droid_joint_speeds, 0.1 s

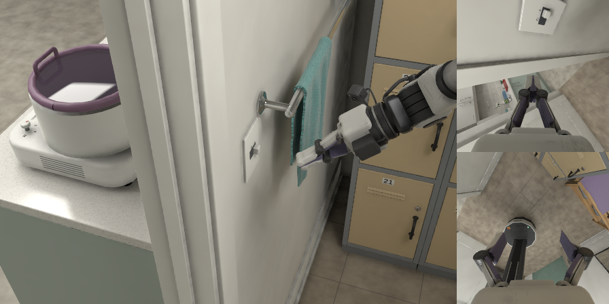R joints 129 0 66 0 -63 0, 680 -248 1178, 0 0 -100, 0 -100 0, 96. L joints 134 -1 99 -87 -49 51, 650 405 1179, 36 75 -55, -17 -53 -83, 0. Torso joints 790. Camera 34 784 1827, 70 -27 -66, -40 -92 -5

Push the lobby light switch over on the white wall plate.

[0.00, 0.00, 0.00, 0.00, 0.00, 0.00, 0.00, -0.34, -0.13, -0.10, -0.62, -0.21, 0.46, 1.00, 0.000]
